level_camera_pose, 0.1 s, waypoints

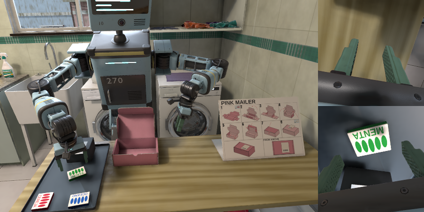R -386 585 712, -6 99 14, -87 2 -49, 92. L 91 528 916, -26 96 -10, -7 9 99, 40. Base. Camera 1440, -1 40 91, 100 2 0
R404646428494599514413502451092 L523632479474596490493509599040 B500500500

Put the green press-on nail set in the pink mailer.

R403651429494599514413502451089 L522632479474596491493508599040
